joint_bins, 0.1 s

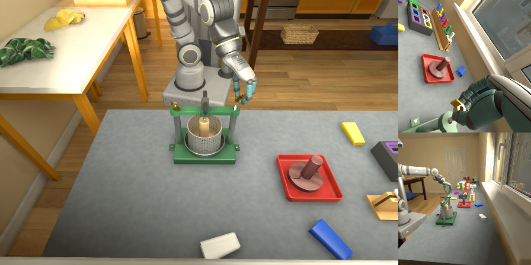R joints 66 18 109 102 -14 48 -5, 406 252 223, 1 0 -100, 65 76 1, 10, tips 13 28 104, 18 51 105, 3 51 105. Torso joints 432. Base. Camera 868 257 576, -65 -17 -74, -25 97 0

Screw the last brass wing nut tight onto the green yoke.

128 128 128 128 128 128 128 0 128 128 128 128 128 128 128 128 128 128 128 128 128
